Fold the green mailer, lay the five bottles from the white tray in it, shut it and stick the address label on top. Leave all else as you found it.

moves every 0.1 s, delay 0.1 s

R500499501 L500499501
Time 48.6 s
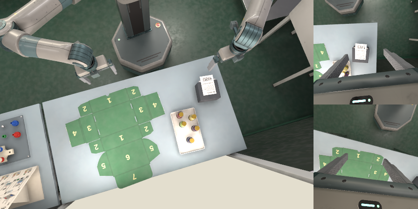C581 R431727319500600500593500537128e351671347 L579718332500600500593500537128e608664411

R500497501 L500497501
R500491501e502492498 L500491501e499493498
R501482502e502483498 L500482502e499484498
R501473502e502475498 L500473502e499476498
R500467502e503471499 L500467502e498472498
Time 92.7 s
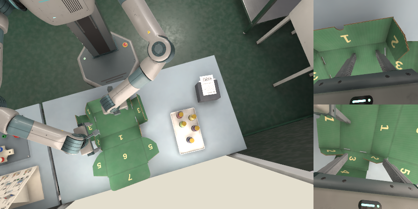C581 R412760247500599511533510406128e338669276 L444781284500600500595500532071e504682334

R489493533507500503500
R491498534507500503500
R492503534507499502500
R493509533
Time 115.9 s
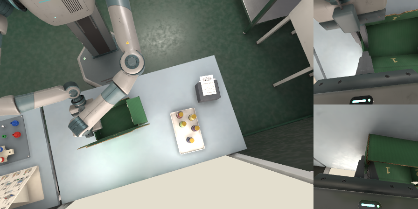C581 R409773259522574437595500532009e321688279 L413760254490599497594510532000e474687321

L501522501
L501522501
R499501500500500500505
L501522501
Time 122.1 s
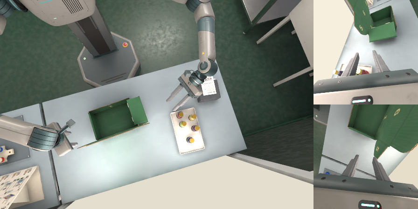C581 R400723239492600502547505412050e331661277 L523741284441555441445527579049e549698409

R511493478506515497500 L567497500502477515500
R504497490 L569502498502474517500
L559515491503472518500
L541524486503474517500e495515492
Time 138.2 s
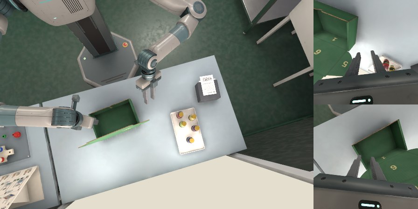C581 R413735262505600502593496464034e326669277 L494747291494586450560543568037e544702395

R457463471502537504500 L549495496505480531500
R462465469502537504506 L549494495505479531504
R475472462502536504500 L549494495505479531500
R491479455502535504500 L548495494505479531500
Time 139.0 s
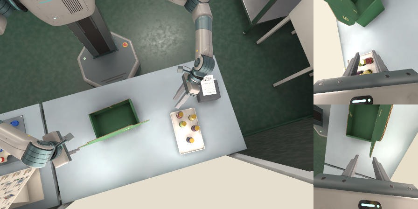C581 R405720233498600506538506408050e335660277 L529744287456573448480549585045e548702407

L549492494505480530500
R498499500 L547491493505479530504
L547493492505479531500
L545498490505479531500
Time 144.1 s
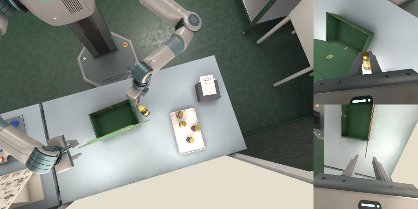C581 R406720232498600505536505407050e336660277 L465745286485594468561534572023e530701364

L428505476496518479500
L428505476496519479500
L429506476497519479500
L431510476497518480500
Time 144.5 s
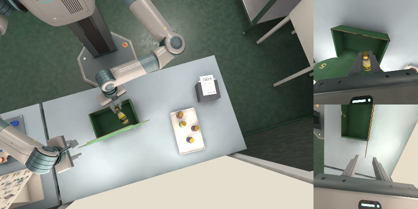C581 R406721232498600505536505407050e336660277 L440747277502594466582518554023e507698340

L440524477497515483500
L452540479497513486500
L472558485497508491500e461528491
L488566490e478536503
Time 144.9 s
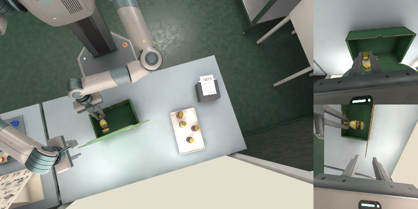C581 R405721232498600505536505407050e336660277 L419757269515591462592501538023e486700329

L499558496e492533509
L503542499e497524508
L503525501500500501500
L501514502
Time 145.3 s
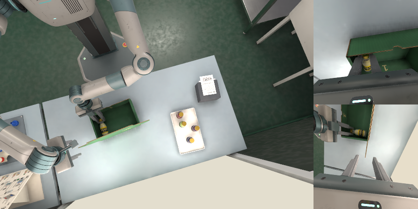C581 R406721232498600505536505407050e336660277 L418776267516590460593499536023e483710331

hold
L501501501500500500510
L501499501500500500508
hold
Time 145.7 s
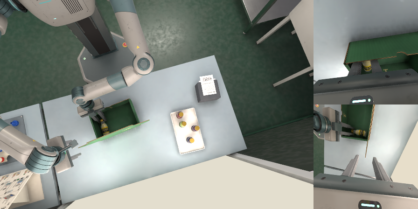C581 R405721232498600505536505407050e336660277 L418778267516591461593500536033e483710331

hold
hold
hold
hold
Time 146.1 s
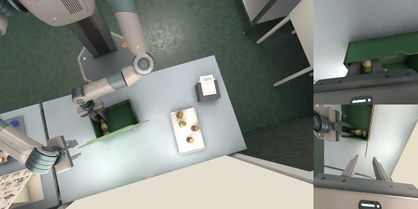C581 R405721232498600505536505407050e336660277 L418778267516591461593500536031e483710331

hold
L502500501
hold
hold
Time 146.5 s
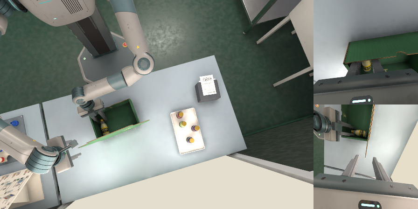C581 R405721232498600505536505407050e336660277 L418778267516591461593500536031e483710332

hold
L499474506500498502500
L499448510500496505500
L505431511501491510500
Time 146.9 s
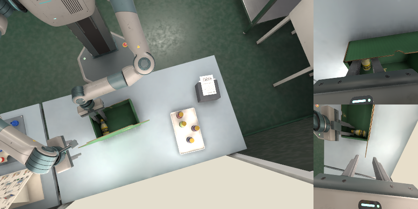C581 R405721232498600505536505407050e336660277 L418771268514591461593502538031e485707331

L516434511502487515503e530480507
L535450511504482521500e546494522
L553468512504478525500
L566483513504476527500
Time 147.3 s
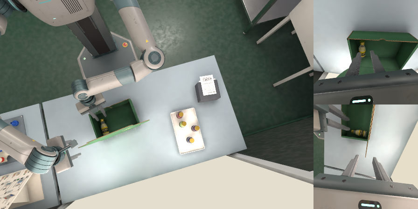C581 R405721232498600505536505407050e336660277 L428752272501594466581520555034e500703337

L571490513504476528503
L572492513504476527500
L571493513504476527500
L571493512504476527500
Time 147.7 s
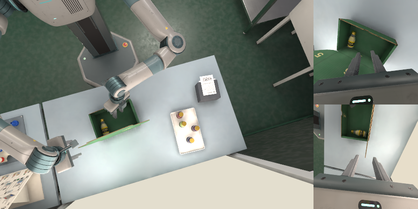C581 R406721232498600505536505407050e336660277 L453749276479592468551539577037e523707358

L571493511504476527504
L572492510504477527500
L572492510504476527500
L572491510504476527500
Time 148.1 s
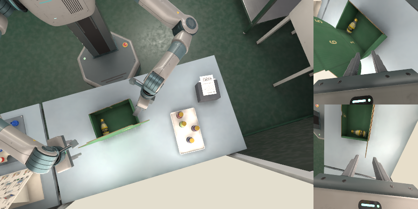C581 R406720232498600505536505407050e336660277 L478747279459584464513545588041e536710381

L572491510504476527504
L572491509503476527500
L573491509503476526500
L573491509503476526500
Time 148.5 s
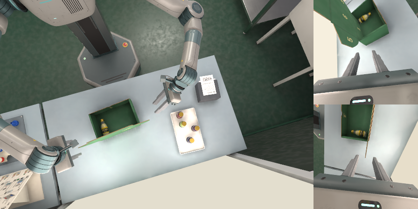C581 R406720232498600505536505407050e336660277 L504744282446570453473538589045e542710398

L573490508504476527504
L573491508504476527500
L569494506504476527500
L554507499504476526500
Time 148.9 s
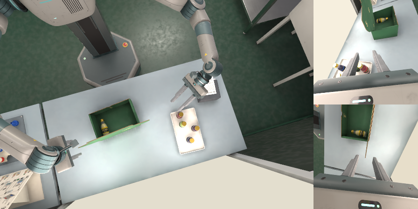C581 R406721232498600505536505407050e336660277 L530742284441554440439518577049e544711406

L535519492503478524500
L516520491502485517500
hold
hold
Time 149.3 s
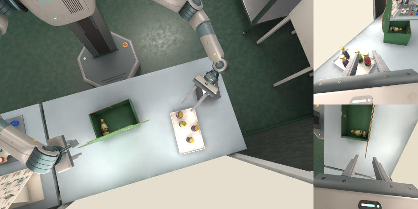C581 R406721232498600505536505407050e336660277 L539747282442542430423500563049e542716407

hold
L498499501
hold
hold
L497499500
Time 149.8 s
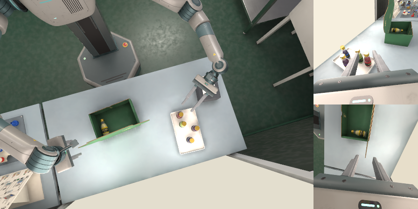C581 R406721232498600505536505407050e336660277 L539748282443542430422500563049e542716407

L496498499
hold
hold
hold
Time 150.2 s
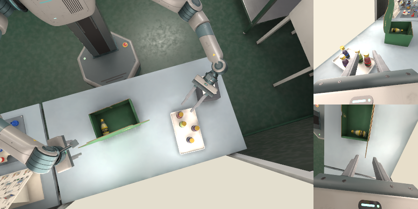C581 R406721232498600505536505407050e336660277 L539748281443542430422500563049e542717407

L488512490
L478525480
L475529476
L481523480
L489512488
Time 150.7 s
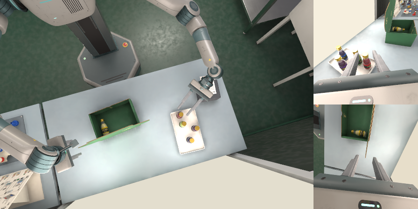C581 R406721232498600505536505407050e336660277 L532755275442542430423500563049e538722400

L495505496
hold
hold
L499499501500500500460
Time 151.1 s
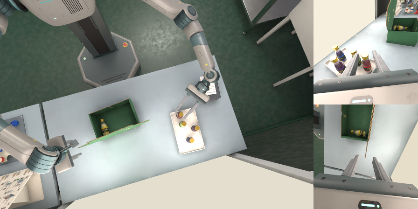C581 R406720232498600505536505407050e336660277 L531758273443542430422500563049e537722399

L499499501500500500460
L499498501500500500464
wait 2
L498498500
hold
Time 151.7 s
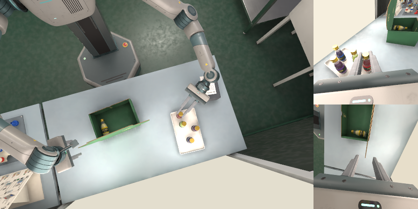C581 R406721232498600505536505407050e336660277 L531758273443542430422500563024e537722399

hold
hold
L499498501
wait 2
L498472505499505494500
L493449509498510488500
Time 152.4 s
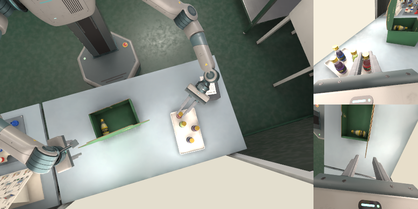C581 R406721232498600505536505407050e336660277 L531758273443542430423500563024e537721399

L473444513497516480500
L450458516497521476500
L432476516496524474500
L425487516496524473500
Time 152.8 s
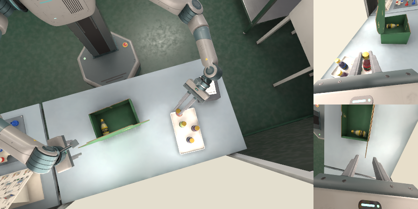C581 R406720232498600505536505407050e336660277 L520741277441554439439519577024e543711401

L422494516496524474500
L422496516496524474500
L422496514496524474500
L424497512496525473500
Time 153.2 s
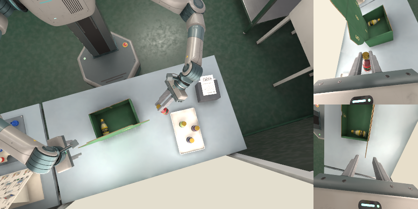C581 R406721232498600505536505407050e336660277 L494739282446570453472538588024e543708396

L429500507496525472500
L434503502496526471500
L440506496496526470500
L445508492496526470500
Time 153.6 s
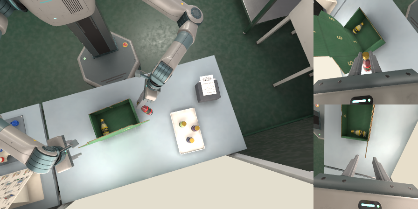C581 R406721232498600505536505407050e336660277 L469740285460584464514545588024e536706377

L449509490495526470500
L451509488495526471500
L451508487495526471500
L451508487496526471500
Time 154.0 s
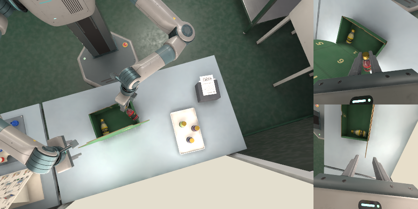C581 R406721232498600505536505407050e336660277 L452744281481593468556537574024e523702355

L451510486496526470500
L453514485495525471500
L457527485495524473500
L463542485496521477500e448510470
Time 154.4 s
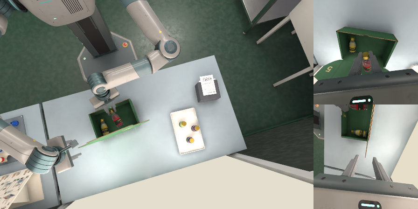C581 R405721232498600505536505407050e336660277 L435749275505594465585514550024e503697337

L477558488497514484500e462525486
L490567491
L499558495
L502542499
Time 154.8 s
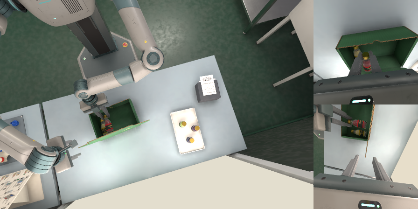C581 R405721232498600505536505407050e336660277 L427769271516591461593499536024e492706334

L502524501
L501513502
L500506502
L500502502500500500510
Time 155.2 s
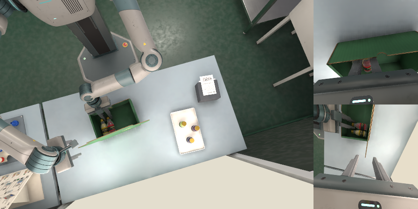C581 R405721232498600505536505407050e336660277 L427778270516591461593500536024e492710335

L501500501500500500507
L501499501
hold
hold
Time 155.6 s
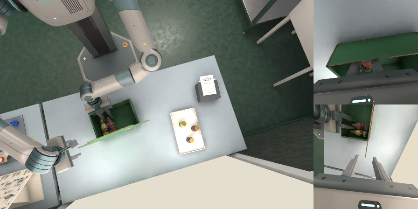C581 R405721232498600505536505407050e336660277 L427778270516591461593500536031e492710335

hold
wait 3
L501500502
hold
hold
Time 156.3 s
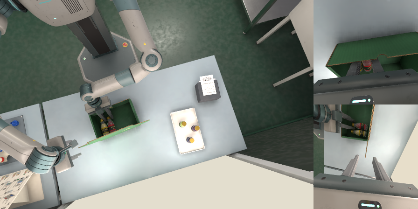C581 R405721232498600505536505407050e336660277 L427778271516591461593500536031e492710335

L501499501
hold
hold
L498471505500498502500
L498445510501495505503
